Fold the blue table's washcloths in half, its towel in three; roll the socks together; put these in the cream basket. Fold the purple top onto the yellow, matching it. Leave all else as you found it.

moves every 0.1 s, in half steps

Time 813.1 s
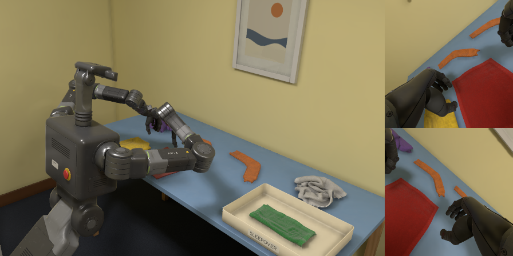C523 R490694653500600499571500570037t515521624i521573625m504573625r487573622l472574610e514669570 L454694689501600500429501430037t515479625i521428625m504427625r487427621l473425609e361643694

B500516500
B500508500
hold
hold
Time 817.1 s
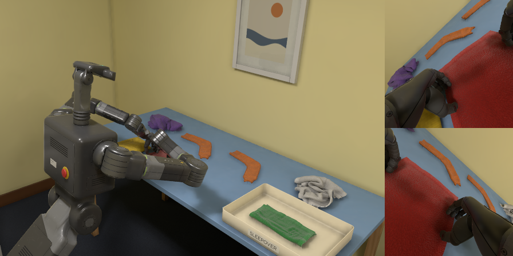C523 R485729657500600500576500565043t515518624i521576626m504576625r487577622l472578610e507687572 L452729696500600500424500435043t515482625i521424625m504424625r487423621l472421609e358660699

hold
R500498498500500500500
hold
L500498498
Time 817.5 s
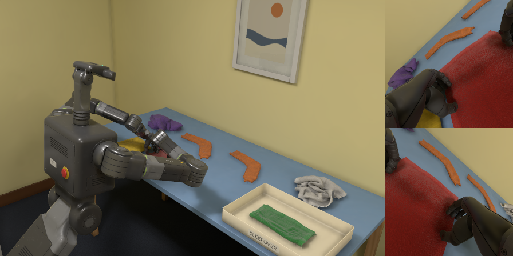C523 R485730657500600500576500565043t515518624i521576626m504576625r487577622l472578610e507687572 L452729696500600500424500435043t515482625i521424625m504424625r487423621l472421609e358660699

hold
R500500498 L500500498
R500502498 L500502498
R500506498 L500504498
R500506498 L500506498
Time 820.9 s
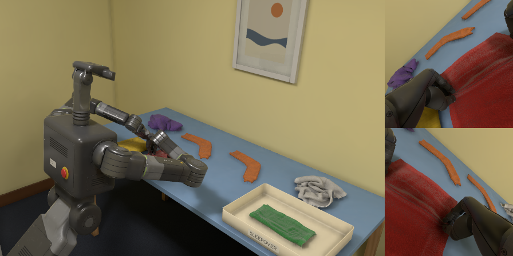C523 R485730657500600500576500565001t514534624i521549625m504549625r487547622l473549609e507687572 L452730696500600500424500435001t516465625i523448626m503448626r487453622l472451609e359660699

Ri498481491
L498506498
hold
Rt504532486m502491496
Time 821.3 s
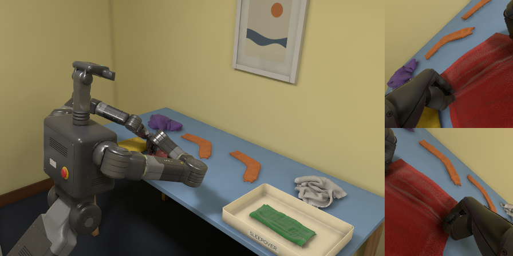C523 R485730657500600500576500565000t514534624i521550626m503549625r487547622l473549609e506687572 L452730696501600500424500435001t515464625i521447626m503448626r487453622l472451609e359660699

L496506498
hold
Rt504532486
R500506498
hold
R500502498 L496504500
R500490498 L496490500
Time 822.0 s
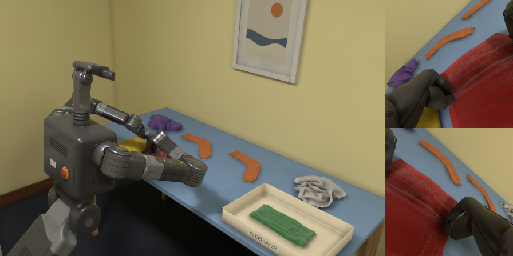C523 R485730657500600500576500565000t515535624i521550626m505549625r487547622l473549609e506687572 L452730696501600500424500435001t515464625i521447626m503448626r487453622l472451609e359660699

R500474498 L496474500
R500460498 L498460498
R500452496 L498454498502500500500
R500454496 L498454498
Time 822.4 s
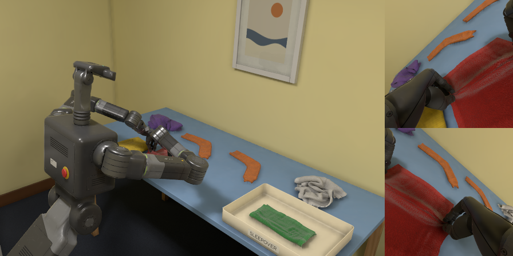C523 R485724657500600500576500565000t515535624i521550626m505549626r487547622l473549609e507684573 L452724696500600500424500435001t515464625i521447626m503448626r487453622l472451609e357658699

R500456496 L498456498
R500456498 L500456500e500476498
R500458498 L500458498
R502456498 L500456498
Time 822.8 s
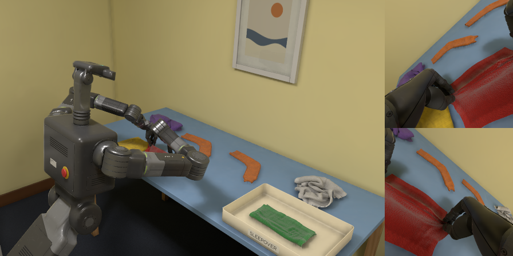C523 R485715657500600500576500565000t515535624i521550626m505549626r487547622l473549609e508679574 L452715696500600500424500435001t515464625i521447626m503448626r487453622l472451609e357653699

R500458496 L498458498
R500458498 L500456498
R500458498 L500458498
R502458498 L500458498500498502500
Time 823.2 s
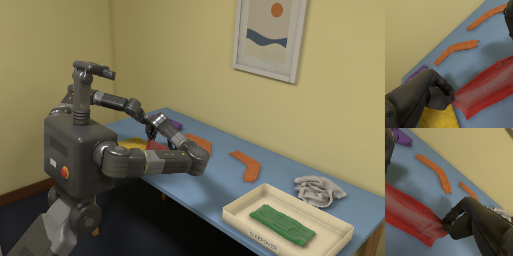C523 R485707657500600500576500565000t515535624i521550626m505549626r487547622l473549609e508675575 L452707696500600500424500435001t515464625i521447626m503448626r487453622l472451609e356650698

R502458496500498500500 L500458496
R502460494500496500500e508462498 L500458494500498500500
R504458494500496500500e510460494 L500458492502496500500e504476496
R506458492500496500500 L500458488
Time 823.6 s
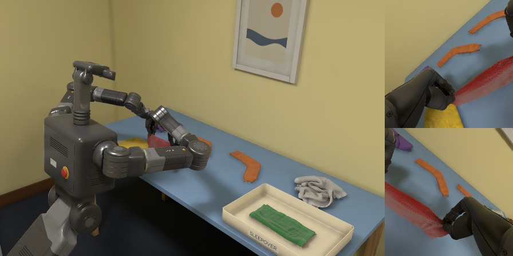C523 R485699656500600500575500566000t515535624i521550626m505549626r487547622l473549609e510668575 L452699695500600500425500433001t515464625i521447626m503448626r487453622l472451609e356647698

R508458490 L502458486500496500500
R510458488500496500500 L504458484
R510458488 L504458484500496500500
R510458488500496500500 L504458484
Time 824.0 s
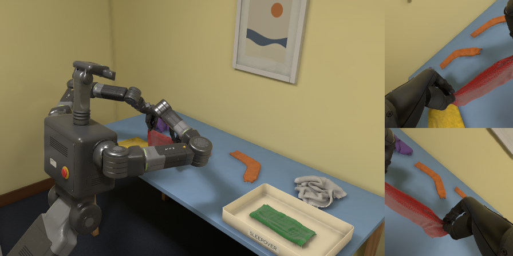C523 R487691655500600500573500568000t515535624i521550626m505549626r487547622l473549609e511663573 L452691693500600500427500432001t515464625i521447626m503448626r487453622l472451609e358643697

R510460488500496500500 L504458482500496500500
R512458486 L502460480500496500500
R510462486500498500500 L504462482500496500500
R506474490500498500500 L502474486
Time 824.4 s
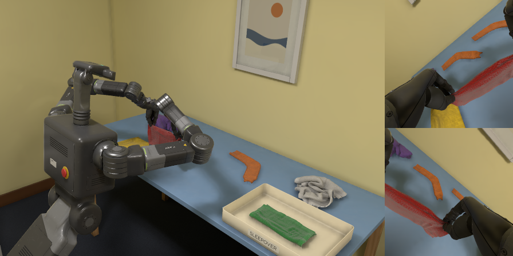C523 R489683653500600500572500570000t515535624i521550626m505549626r487547622l473549609e512659572 L453684689500600500429500430001t515464625i521447626m503448626r487453622l472451609e360639696

hold
hold
hold
R500498498
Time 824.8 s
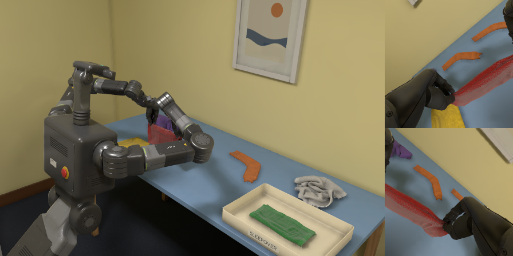C523 R489682652500600500571500570000t515535624i521550626m505549626r487547622l473549609e512659571 L453682689500600500429500429001t515464625i521447626m503448626r487453622l472451609e360639696

hold
B500496500
B500488500
B500479500
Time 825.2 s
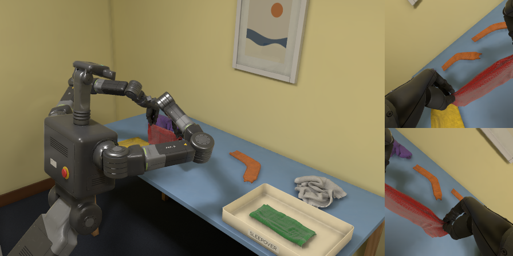C523 R490682652500600500571500570000t515535624i521550626m505549626r487547622l473549609e514659570 L454682688500600500429500429001t515464625i521447626m503448626r487453622l472451609e362639695

B500471500
B500464500
B500457500
B500450500
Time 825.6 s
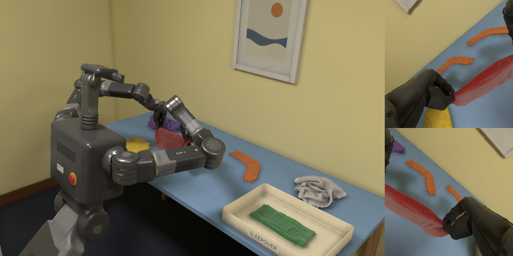C523 R502682640500600500571500570000t515535624i521550626m505549626r487547622l473549609e525659558 L466682676500600500429500430001t515464625i521447626m503448626r487453622l472451609e373638684

B500445500
B500440500
B500437499
B500433499
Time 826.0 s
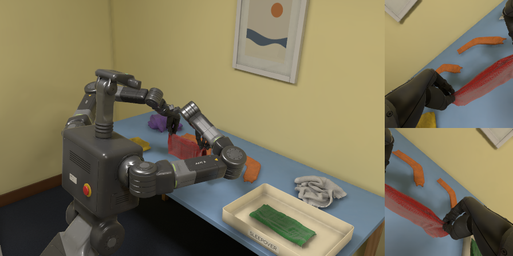C523 R520682622500600500571500570000t515535624i521550626m505549626r487547622l473549609e543659540 L484682658500600500429500430001t515464625i521447626m503448626r487453622l472451609e391638666

B500431500
B500430500
B500429500
B500431500
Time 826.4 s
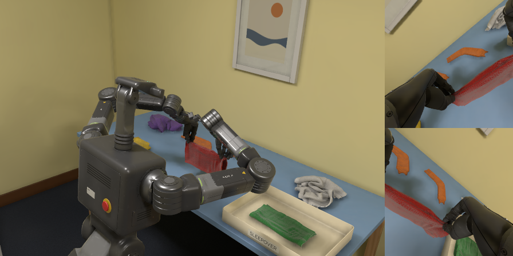C523 R541682600500600500571500570000t515535624i521550626m505549626r487547622l473549609e564659519 L505682636500600500429500430001t515464625i521447626m503448626r487453622l472451609e412639644

B500433500
B500437500
B500441500
B500446500
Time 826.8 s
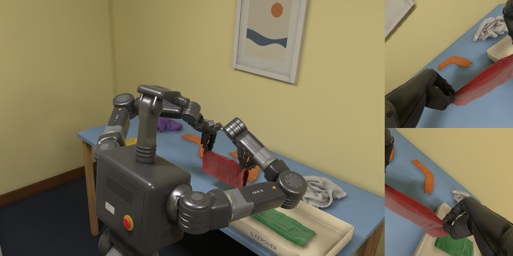C523 R561682580500600500571500570000t515535624i521550626m505549626r487547622l473549609e584659499 L525682616499600500429500430001t515464625i521447626m503448626r487453622l472451609e432639624

B500452500
B500458500
B500466500
B500474499
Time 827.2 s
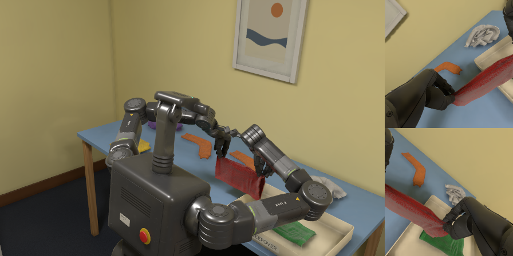C523 R575682566500600500571500570000t515535624i521550626m505549626r487547622l473549609e597659486 L539682603499600500429500430001t515464625i521447626m503448626r487453622l472451609e445639611

B500481499
B500490500
hold
hold
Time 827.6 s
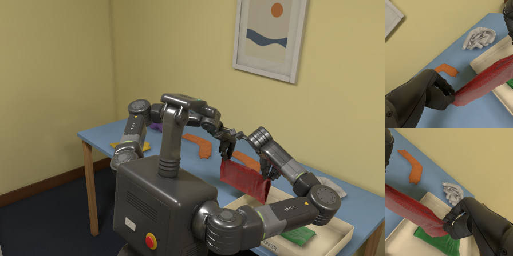C523 R579682563500600500572500570000t515535624i521550626m505549626r487547622l473549609e601659482 L542682599499600500429500430001t515464625i521447626m503448626r487453622l472451609e449639607

hold
hold
hold
R508498474 L510498474
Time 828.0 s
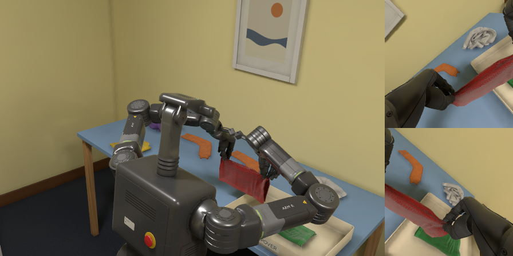C523 R578682563500600500571500570000t515535624i521550626m505549626r487547622l473549609e600659482 L542682600500600500429500430001t515464625i521447626m503448626r487453622l472451609e449639607

R516498454498500502500 L516498454498500502500
R520498440 L522498440
R522498438498500502500 L522496438498500502500
R520498438498500502500 L522498440498502502500
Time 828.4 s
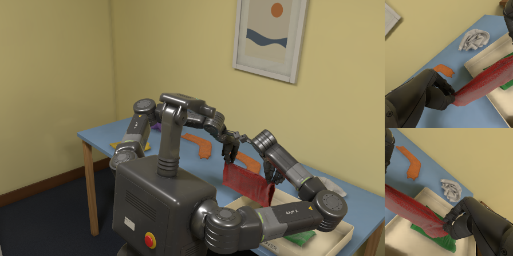C523 R581682553499600499572501570000t515535624i521550626m505549625r487547622l473549609e604659473 L546682590499600499429498430001t515464625i521447626m503448626r487453622l472451609e456637606

R520498440 L520498442
R520498442498500502500 L520498442498500502500e546482486
R520500442496500504500 L520498442498500502500
R520498442 L520498442498500502500
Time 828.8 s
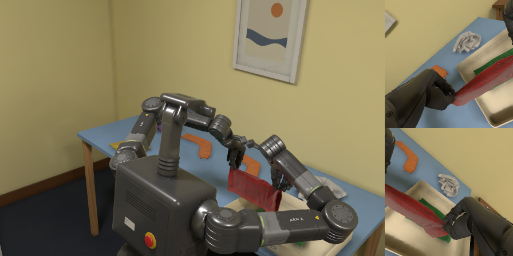C523 R585682543498600498572503570000t515535624i521550626m505549625r487547622l473549609e607660461 L549682580497600498429497430001t515464625i521448626m503448626r487453622l472451609e465634604

R520500442 L522498442498502502500
R522500440498500502500 L522498440496502504500
R524500436496500504500 L524500436496500504500
R526502432494500506500 L526502432496500504500
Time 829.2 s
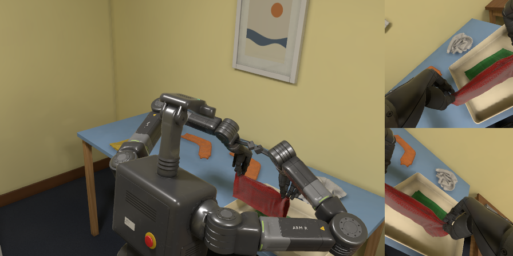C523 R590683530495600496572506570000t515535624i521550626m505549625r487547622l473549609e608661448 L555682566495600495428493431001t515464625i521448626m503448626r487453622l472451609e476632600

R528504430 L528504430496500504500e562488466
R526506432496500504500 L526508432496500504500
R522508438494500504500 L522508438496500504500
R516508450494500504500 L514510450496500504500
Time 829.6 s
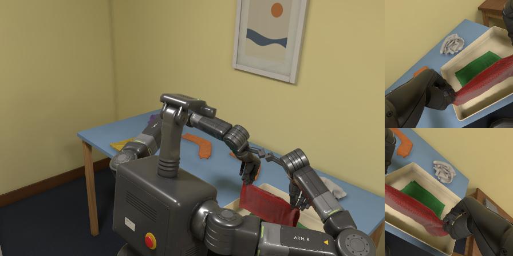C523 R596684516492599493571511569000t515535624i521550626m505549625r487547622l473549609e606662433 L560684553492599493429489431001t515464625i521448626m503448626r487453622l472451609e488631593

R510512464496500504500 L508514464494500504500
R500522478496500504500 L500524480
R496534490 L496534490
R494550496 L492550496
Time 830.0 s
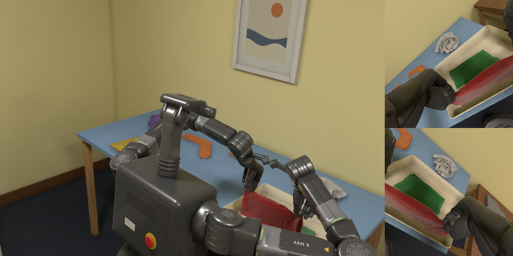C523 R597689511490599490571514569000t515535624i521550626m505549625r487547622l473549609e605663426 L562689547490599491429486431001t515465625i521448626m503448626r487453622l472451609e492633591

R494558498 L494560498e510526502
R496542498 L496542498
hold
hold
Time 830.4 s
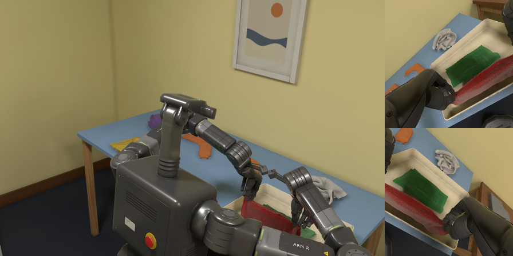C523 R597698510490599490571514569000t515535624i521550626m505549625r487547622l473549609e604666424 L561698547490599490429486431001t515465625i521448626m503448626r487453622l472451609e493637592

hold
hold
hold
L496498502
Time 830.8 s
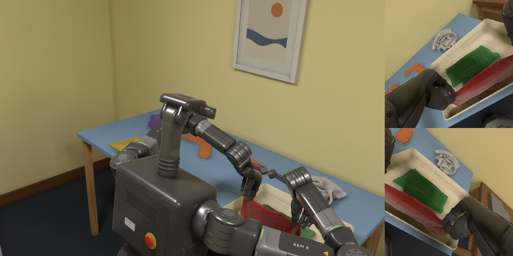C523 R597698510490599490571514569000t515535624i521550626m505549625r487547622l473549609e604666424 L561697547490599490429486431001t515465625i521448626m503448626r487453622l472451609e493637592

R496496502 L494498504
R494496502
hold
hold
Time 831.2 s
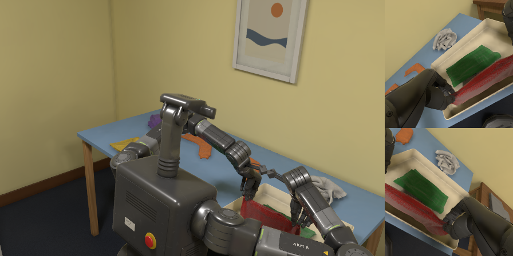C523 R596697511490599490571514569000t515535624i521550626m505549625r487547622l473549609e604666425 L561697547490599490429486431001t515465625i521448626m503448626r487453622l472451609e493637592

R498498500
hold
hold
hold
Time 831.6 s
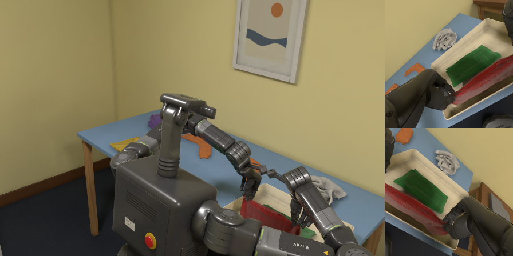C523 R596697511490599490571514569000t515535624i521550626m505549625r487547622l473549609e604666425 L561697547490599490429486431001t515465625i521448626m503448626r487453622l472451609e493637592

hold
R498510502 L496512502
R498524504 L498524504
R500530504 L500530506
R504524506 L504524506498498502500
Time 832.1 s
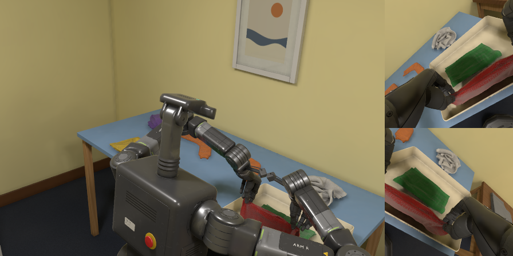C523 R596701511490599490571514569000t515535624i521550626m505549625r487547622l473549609e604668425 L561701548490599490429486431001t515465625i521448626m503448626r487453622l472451609e493639593

R510520510 L508522510
R514518516498500502500 L512518516496500504500
R518514520 L516514520
R518510522496500504500 L518510522496500502500
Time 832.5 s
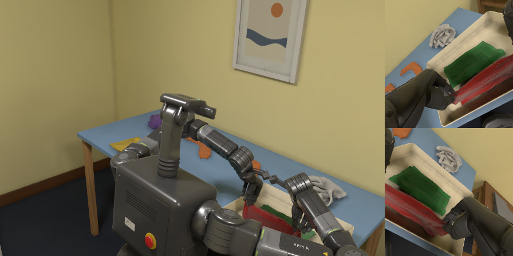C523 R600706514489599489571516569000t515535624i521550626m505549625r487547622l473549609e604669427 L564706551488599488429483431001t515465625i521448626m503449626r487453622l472451609e494643593

R518504522 L520504522498500502500
R520500520498500502500 L520502522
R520500520 L520500520498500502500
R520500522 L520500522
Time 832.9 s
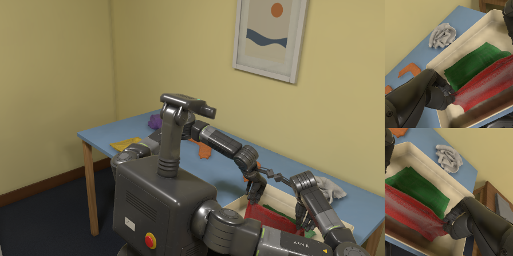C523 R604707518487598487571518568000t515535624i521550626m505549625r487547622l473549609e605670431 L568707555486598487430481431001t515465625i521448626m503449626r487453622l472451609e495644593

R520498522498500502500 L520498522e506502496
R520498522 L520500524498500500500e504496496
R520498522 L520500522e506502496
R520500522498500500500 L518500522498500502500
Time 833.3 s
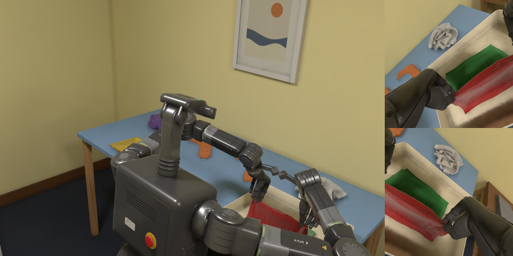C523 R608707523485598486570520568000t515535624i521550626m505549625r487547622l473549609e606671435 L573707559485598486430479432001t515465625i521448626m503449626r487453622l472451609e495644593

R520502520 L518502520
R518504520498500502500 L518504522
R518508520 L518508520500500500500
R518510520 L516512520498500502500
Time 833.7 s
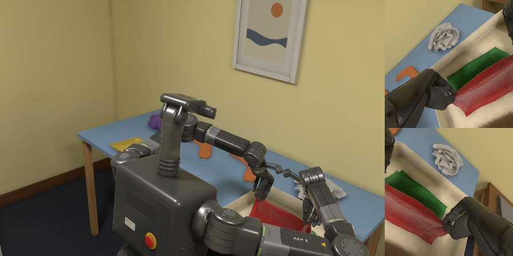C523 R613708527484598485570522568000t515535624i521550626m505549625r487547622l473549609e606672440 L577708564484598485430478432001t515465625i521448626m503449626r487453622l472451609e497647592

R518514518500500500500 L516514520
R518514518498500500500 L518514520
R516516518498500502500 L518516518500500500500
R516516518 L516518518
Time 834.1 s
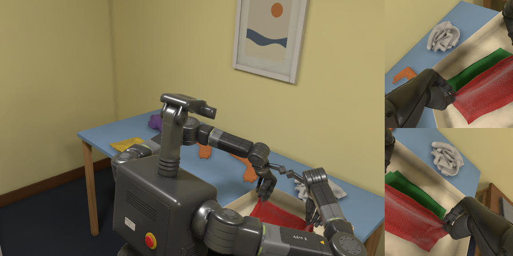C523 R617712531483597484570523568000t515535624i521550626m505549625r487547622l473549609e606673444 L581712567483597484430477432001t515465625i521448626m503449626r487453622l472451609e499650591

R516516518 L514518518498500502500
R516516518498500500500 L514516518
R516516516 L514516518
R514516516 L514518518
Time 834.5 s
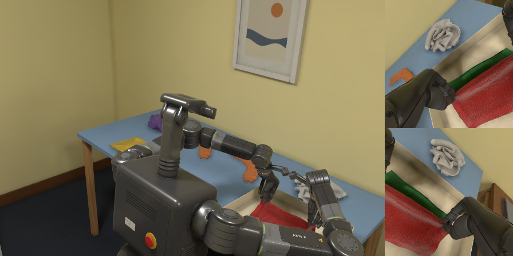C523 R620716534483597483570524568000t515535624i521550626m505549625r487547622l473549609e606674448 L584716571482597483431475433001t515465625i521448626m503449626r487453622l472451609e501653590

R514516516500500500500 L514518516500500500500
R514518516 L514518516e514510488
R514520516 L514520516
R514520514500500500500 L512520516498500500500
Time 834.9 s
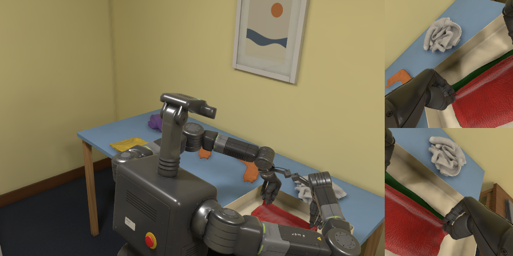C523 R624720538482597483570525568000t515535624i521550626m505549625r487547622l473549609e606675451 L588720574482597483431475433001t515465625i521448626m503449626r487453622l472451609e503655588

R512520514 L512522514
R512518512 L512518514
R508512508500500500500 L506512508
R502504504
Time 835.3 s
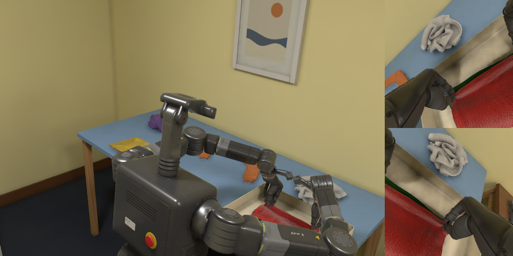C523 R626724540482597483569525568000t515535624i521550626m505549625r487547622l473549609e605677454 L590724577481597482431474433001t515465625i521448626m503449626r487453622l472451609e505658586

hold
hold
hold
hold
R488488490 L488490492502500500500
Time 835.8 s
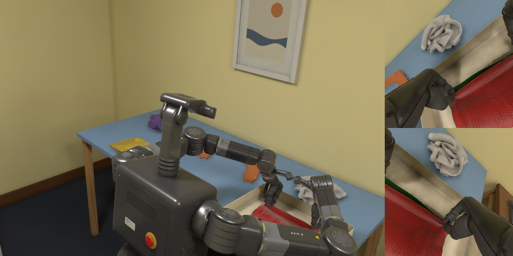C523 R626724540482597483569525568000t515535624i521550626m505549625r487547622l473549609e605677454 L590724577482597482431474433001t515465625i521448626m503449626r487453622l472451609e505658586

R478480482502500498500 L480480484502500498500
R472474476502500496500 L474474478504498496500
R474474476502500496500 L474474478
R474474476502500496500 L476474478504500498500
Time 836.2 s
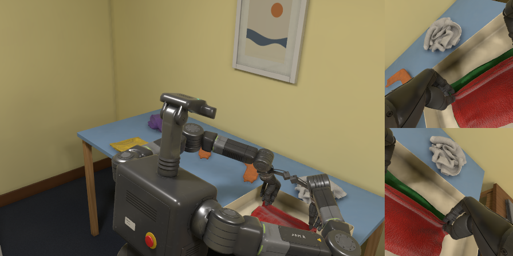C523 R622720536484597484570523568000t515535624i521550626m505549625r487547622l473549609e606676449 L586720573483597484431477432001t515465625i521448626m503449626r487453622l472451609e502655589

R476474478502500496500 L476474480504500496500e490476508
R474474478504500496500 L476472478504500496500
R474472478506500496500 L474474478504500496500
R476472478506500496500 L476472478504500496500
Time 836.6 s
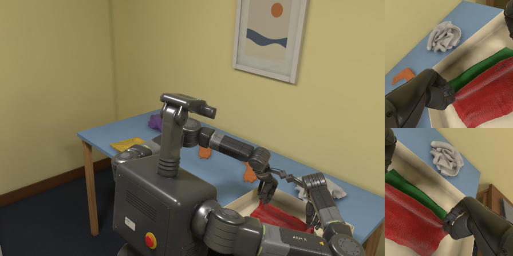C523 R618715532487598487571519568000t515535624i521550626m505549625r487547622l473549609e606674443 L582715569486598487430481431001t515465625i521448626m503449626r487453622l472451609e499651591

R476472480504500496500 L476472478506500494500
R476470480504500494500 L476470480506500494500
R476470480504500494500 L476472480504500494500
R476470478506500494500 L476472480504500494500
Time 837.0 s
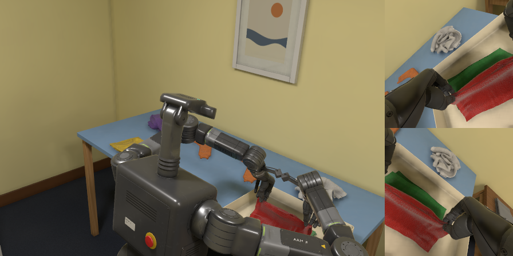C523 R613710528491599490571513569000t515535624i521550626m505549626r487547622l473549609e606672438 L578710565490599491429486430001t515464625i521448626m503449626r487453622l472451609e497647592

R476472478506500494500 L476472478506500494500
R474472476506500492500 L474472476508500494500
R472472476508500492500 L472470476508500492500e492472500
R474470478510500492500 L474470478508500490500
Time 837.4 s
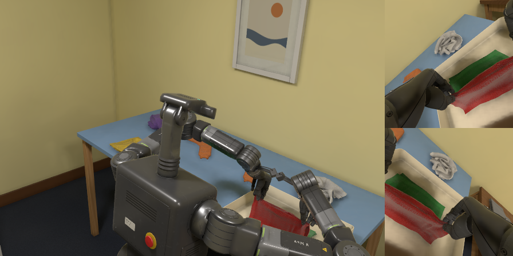C523 R609705523496600495572506569000t515535624i521550626m505549626r487547622l473549609e605671432 L574705560495600495429493430001t515464625i521448626m503448626r487453622l472451609e495643592

R478470482510500490500 L478470482510500490500
R486466490508500490500 L486468488510500492500
R492464494508500490500 L492464494510500492500
R496458498508500490500 L496460498508500492500
